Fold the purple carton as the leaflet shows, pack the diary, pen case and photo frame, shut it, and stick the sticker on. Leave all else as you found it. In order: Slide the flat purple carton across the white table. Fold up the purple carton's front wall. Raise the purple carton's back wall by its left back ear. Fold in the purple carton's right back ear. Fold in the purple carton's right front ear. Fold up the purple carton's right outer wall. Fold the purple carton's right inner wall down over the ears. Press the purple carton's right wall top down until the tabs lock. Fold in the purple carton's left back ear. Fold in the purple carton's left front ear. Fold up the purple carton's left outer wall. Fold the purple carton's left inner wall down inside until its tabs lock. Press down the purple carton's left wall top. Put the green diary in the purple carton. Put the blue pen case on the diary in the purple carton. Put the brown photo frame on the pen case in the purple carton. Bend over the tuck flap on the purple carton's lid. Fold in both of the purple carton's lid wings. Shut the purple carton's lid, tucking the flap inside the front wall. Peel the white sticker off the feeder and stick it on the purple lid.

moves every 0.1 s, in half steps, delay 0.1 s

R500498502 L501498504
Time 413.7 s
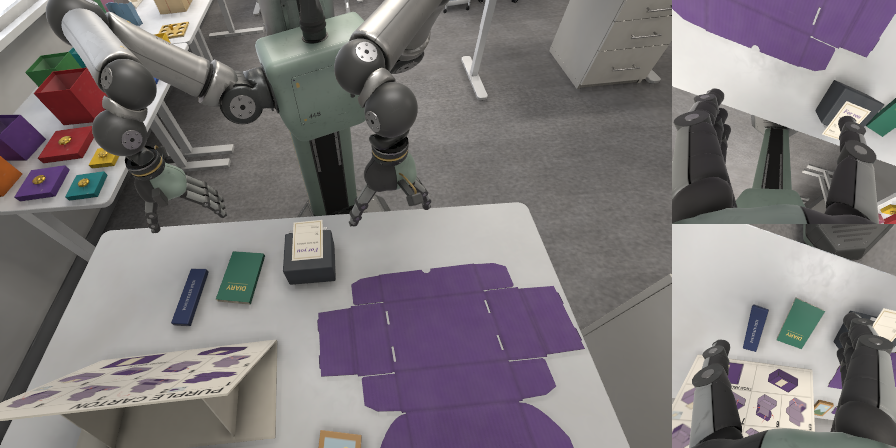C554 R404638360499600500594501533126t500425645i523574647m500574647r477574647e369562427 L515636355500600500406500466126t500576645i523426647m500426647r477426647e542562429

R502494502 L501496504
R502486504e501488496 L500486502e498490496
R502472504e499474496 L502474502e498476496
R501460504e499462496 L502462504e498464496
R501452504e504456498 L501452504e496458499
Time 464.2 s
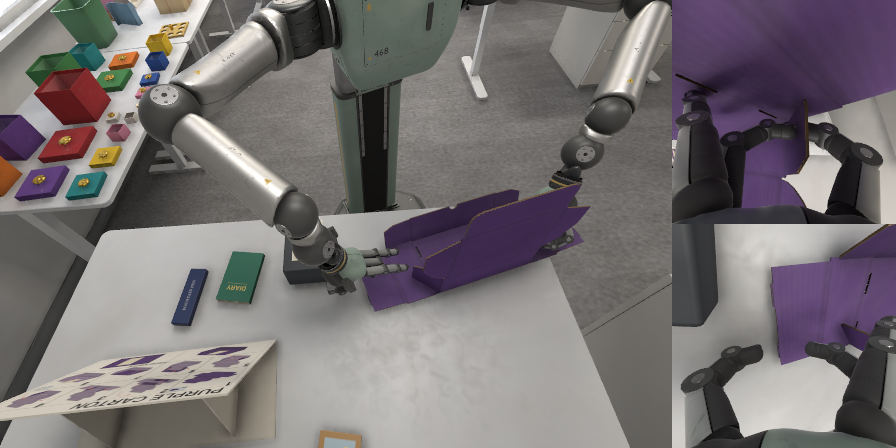C554 R495683333529595510591470529044t500469628i523600631m500530631r477603629e426582369 L603686357469582452586502448000t500522627i523410640m500505623r477412641e661592448

R498516499
hold
hold
hold
R532478524501506498500 L496528505500500494500
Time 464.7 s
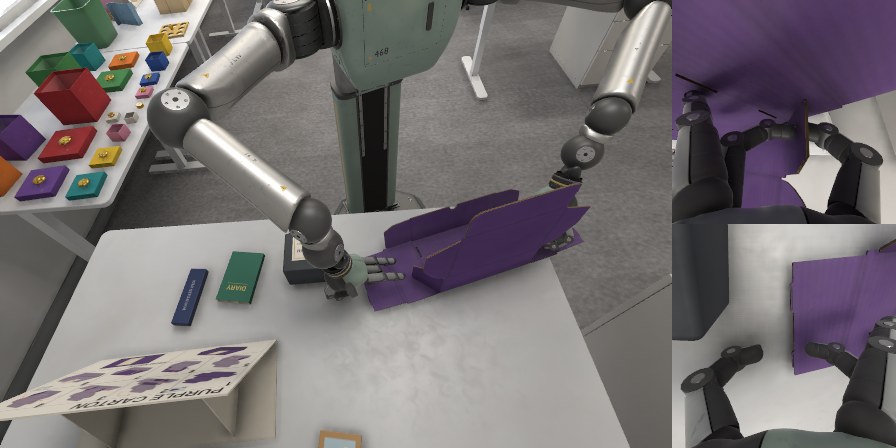C554 R495687333523597508592476529044t500469628i523600631m500530631r477603629e427582368 L603686357469582452586503448000t500522627i523410639m500505623r477412641e661592448

R561456549502514494500 L496526505498500493500
R566440552501522490500
R558438544502530488500
R552442540502536488500
R545452540503536491500e492486506
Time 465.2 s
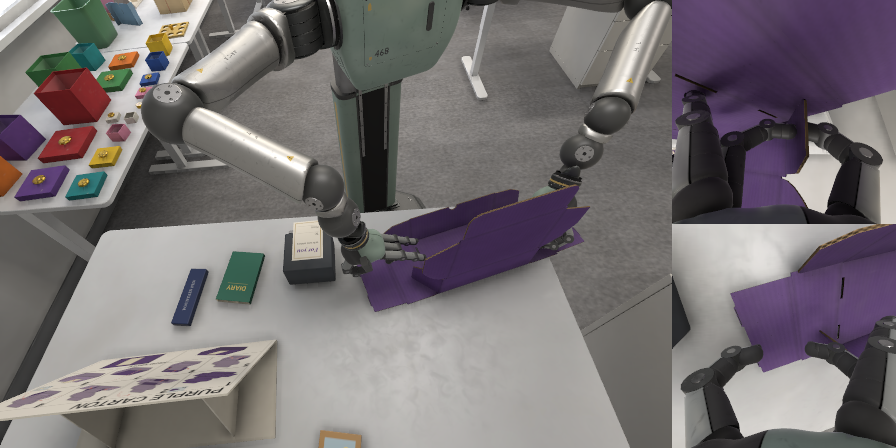C554 R508675343530595504594470514044t500469628i523600631m500530631r477603629e425581370 L603686357470582452586501448000t500522627i523410639m500505624r477412641e661592449

R539468544502536494500
R534482548501536496500
R529486551501538498500
R525488549501538498500
R517498548501538498500
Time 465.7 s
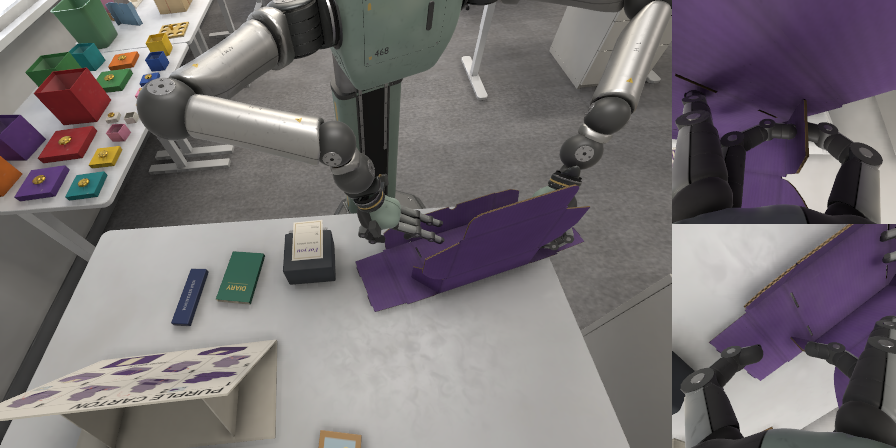C554 R519667355534594493592465481044t500469628i523600631m500530631r477603629e425579370 L603686357470582452586501448000t500522627i523410639m500505624r477412641e661592448

R506508549502538501500
R500512549501538503500
R499512544501534503500e539494480
R501508528502522501500
hold
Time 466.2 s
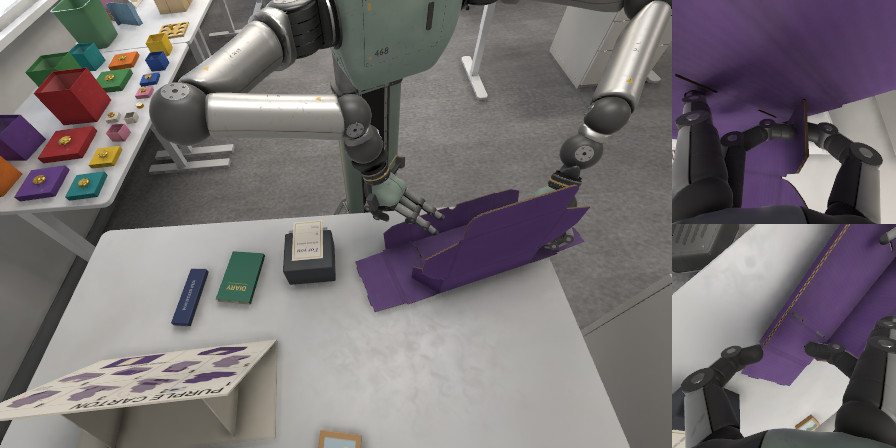C554 R521668367529594482580466451044t500469628i523600631m500530631r477603629e432579366 L603686357470582452586501448000t500522627i523410639m500505624r477412641e661592448

hold
hold
R502538501
R505572504500496500500
R507566505499484497500
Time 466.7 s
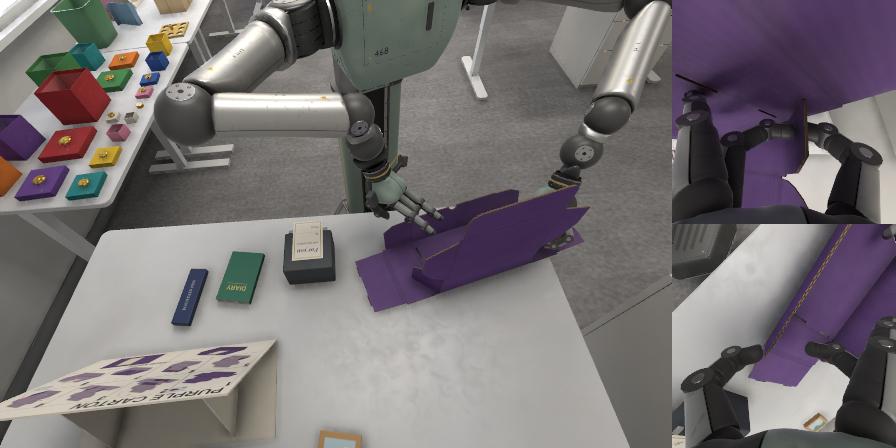C554 R521674369528594482579466448044t500469628i523600631m500530631r477603629e434584365 L603686357470582452586501448000t500522627i523410639m500505624r477412641e661592448

R506542500498472493500
R506530500496466492500
R508526496496466492500e476516513
R506518483498474493500
R502508465498482495500
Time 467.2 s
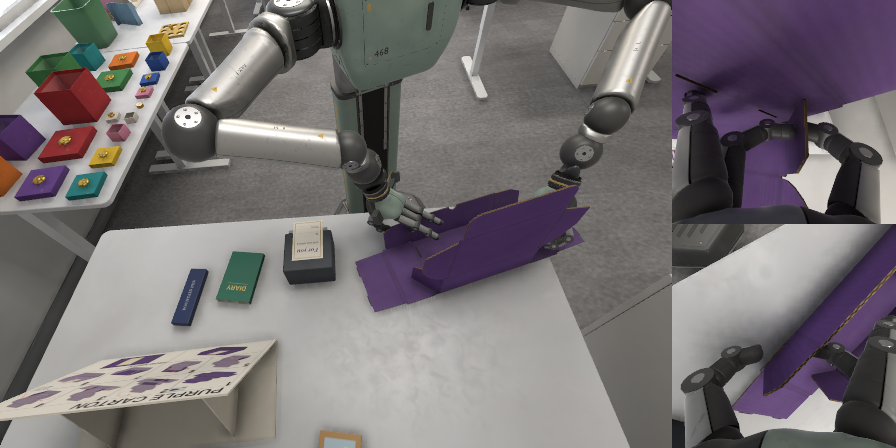C554 R524685368537592488588461471044t500469628i523600631m500530631r477603629e429590368 L603686357470582452586501448000t500522627i523410639m500505624r477412641e661592449

R507498456499478497500
R519488454500470500500
R532480458500466500500
R543476469500466500500t500500501
R550474486500466500500e552478474
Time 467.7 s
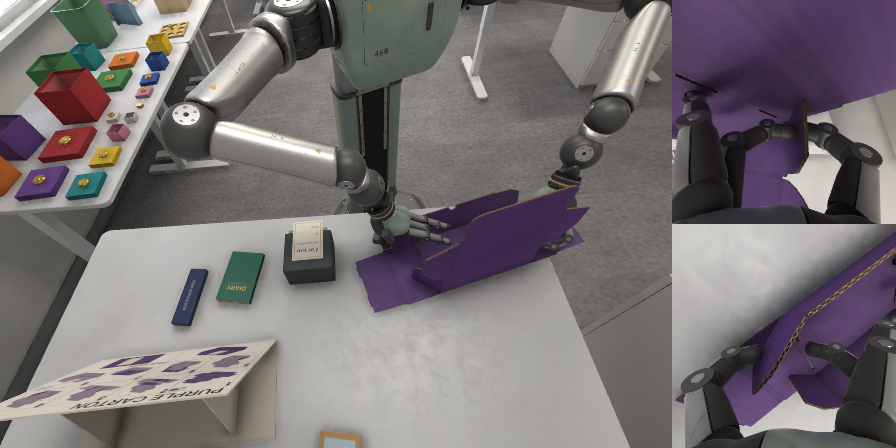C554 R529682358540592498591460494044t500468628i523600631m500530631r477603629e433587365 L603686357470582452586501448000t500522627i523410639m500505624r477412641e661592449

R552476502500466500500
R550482516500468500500
R548486526500468500500
R541494528500474500500
R529498521501484498500t500502499
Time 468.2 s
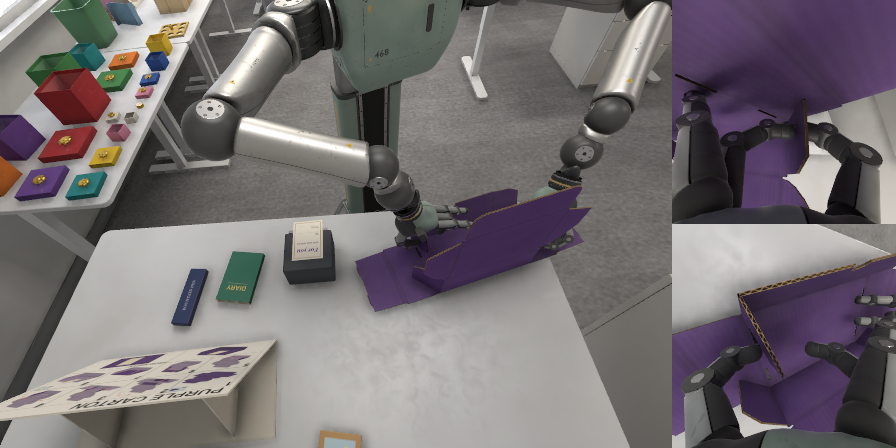C554 R542677361539592510589460522045t500467630i523600631m500530631r477603629e447584360 L603686357470582452586502448000t500522627i523410639m500505624r477412641e661592449

R496494492504494484500
R462488463508500473500e418510528
R433490449508502477500
R424492445504500489500
R420496446501500498500
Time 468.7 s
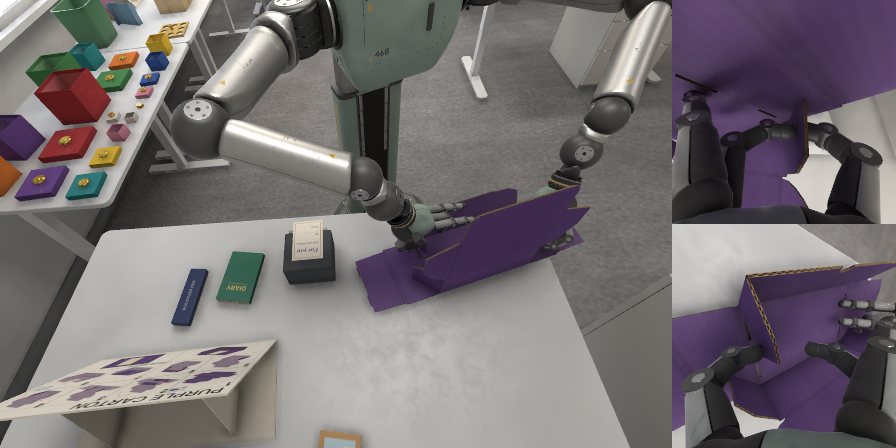C554 R535675355551584516581446524044t500469629i523600631m500530631r477603629e431585366 L603686357470582452586501448000t500522627i523410640m500505624r477412641e661592449

R417498447499500504500t500499500
R413508454495500513500
R410516459494500521500e484482509
R410520461493500525500e490480505
R415524465493500525500e493486502
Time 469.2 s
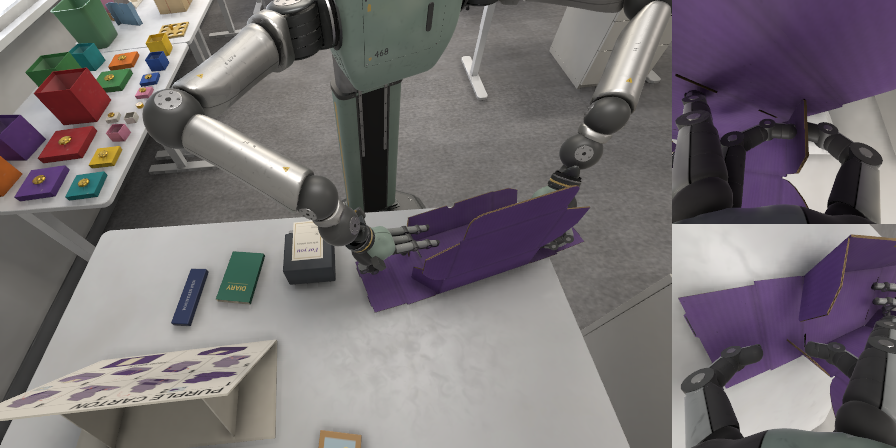C554 R511677342543590513586455525044t500468629i523600631m500530631r477603629e423582371 L603686357470582452586501448000t500522627i523410639m500505624r477412641e662593449

R440542476492500529500e517496487
R469560491491500531500e537504473
R491542497493500519500e532506482
R499514497
Rr500499501
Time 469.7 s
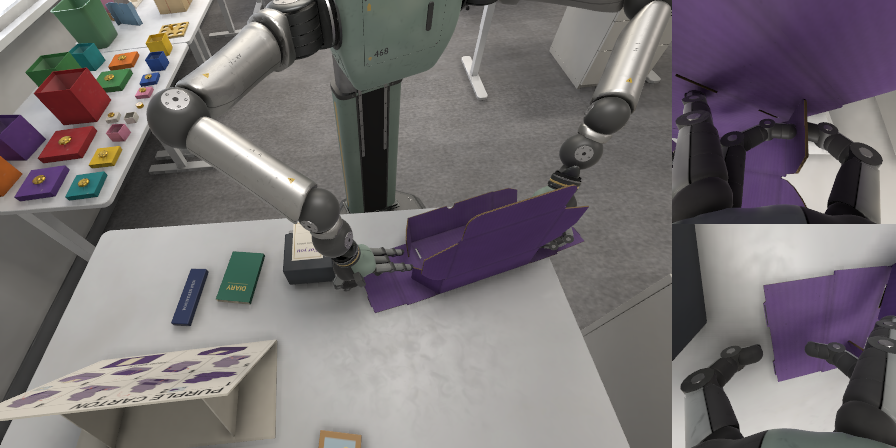C554 R499687338524597508593475528044t500468629i523600631m500530631r477603628e428582368 L603686357470582452586501448000t500522627i523410639m500505624r477412641e661592449

hold
Rr500498502
hold
hold
R504502499
hold
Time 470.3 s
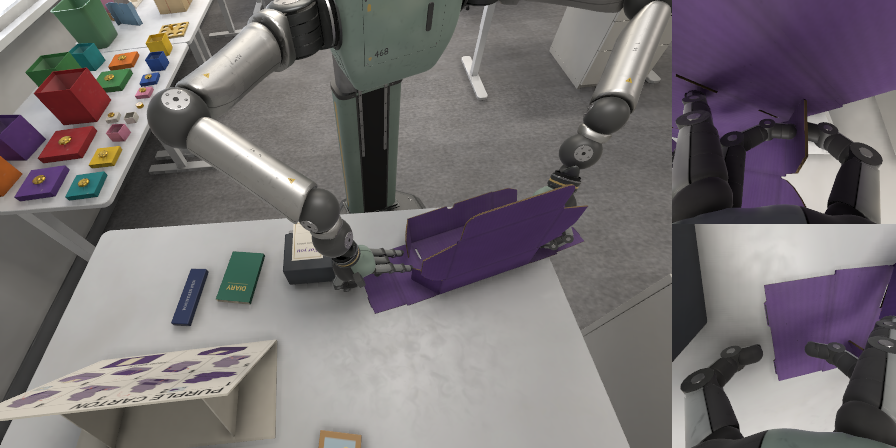C554 R500687338524597507593475528044t500468629i523600631m500530631r477603629e428582368 L603686357470582452586501448000t500522627i523410640m500505624r477412641e661592449

Rr500498502
hold
hold
R501508498
R501516496
R504522495
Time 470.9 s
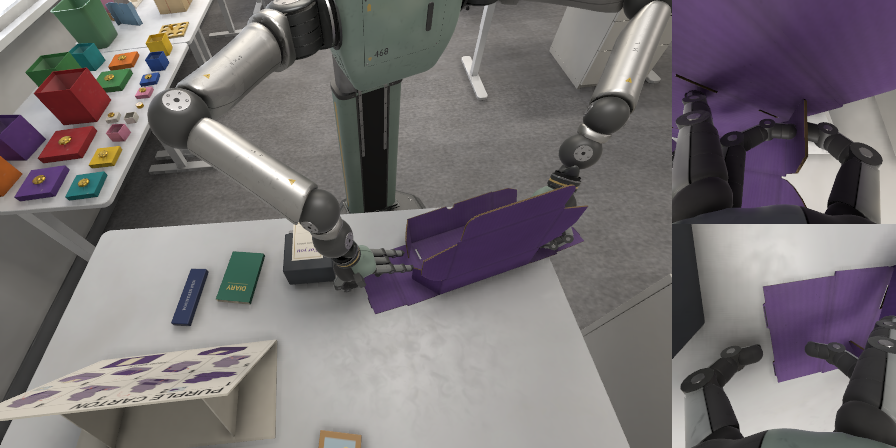C554 R500688338525597507592474528044t500468629i523600631m500530631r477606626e428583368 L603686357470582451586501449000t500522627i523410640m500505624r477412641e661592449

R504524495r500495505
R504518495r500492508
Rr500489510
Rr500488511
Rr500487512
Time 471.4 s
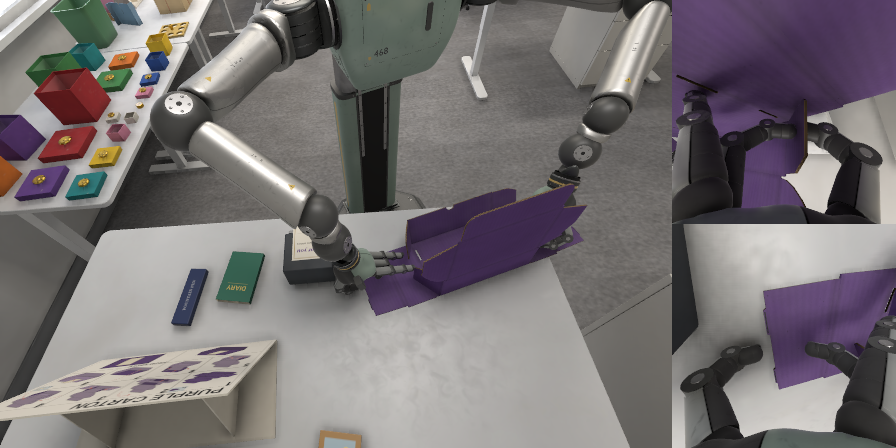C554 R500690338526596507592473529044t500468629i523600631m500530631r477610622e428584368 L603686357470582451586501449000t500522627i523411640m500505624r477412641e661592448

R504510495t500500501r500489510
R514506497r500488511
R525504496r500487512
R530504500501504509500r500486512
R527506501r500485513 Lm500516489
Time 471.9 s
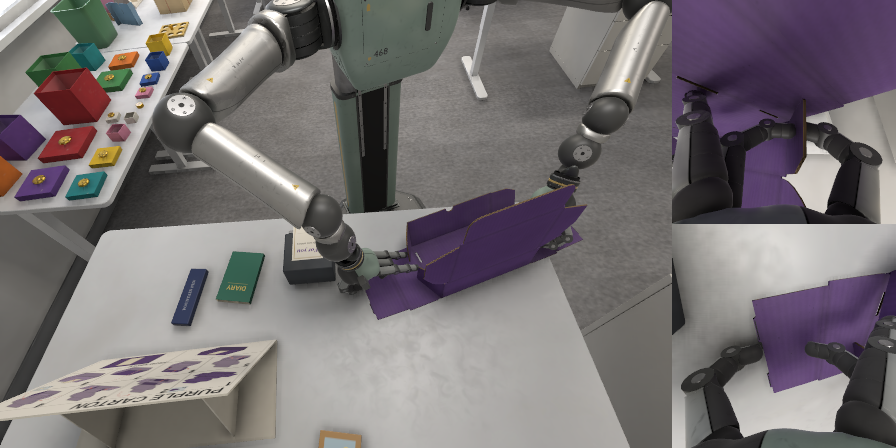C554 R503689338526596507592473530046t500466630i523600631m500530631r477609623e430584367 L603686357470582451586501450000t500522627i523410639m500505625r477412641e661592449

R523506502t500502499r500484514
Rt500505499r500483514
Rt500507498r500493506
R514502503t500509499r500505496
R514498503t500510499r500508494
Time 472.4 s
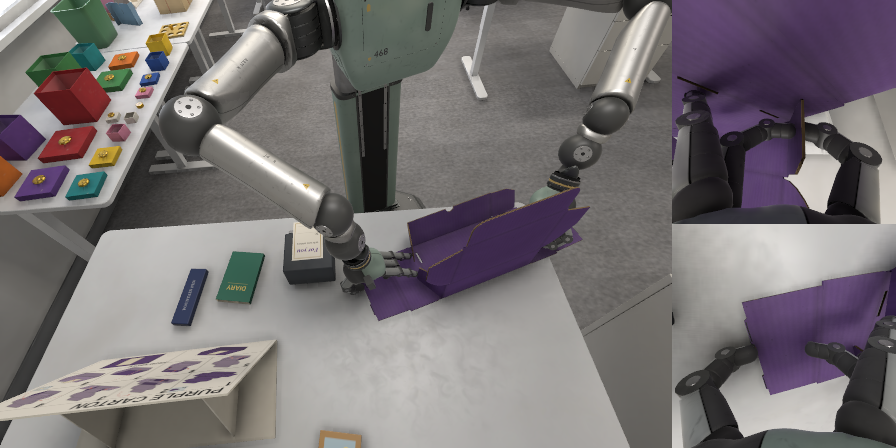C554 R505690338522597507593477528050t500463629i523600631m500530631r477595635e433584365 L603686357470582451586501449000t500521626i523410639m500505624r477412641e661592449

R512492502t500511498r500507495
R512488502501498496500t500512498r500505496
R514484503503498492500t500513497r500504497
R514482503503500492500t500514497r500501499
R516480504503500492500t500515496
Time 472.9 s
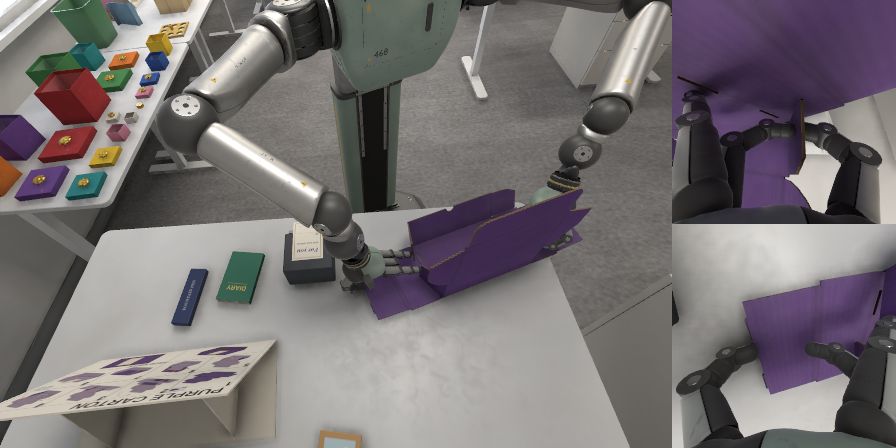C554 R504687338525597508593474527049t500463630i523600631m500530631r477602629e431583366 L603686357470582451586502449000t500521626i523410639m500505624r477412641e661592449

R518480504501498492500t500515495
R520482503501498492500t500515495
R522482504503500492500t500515495
R524482504503500491500t500515495
R526482505501498490500t500515496
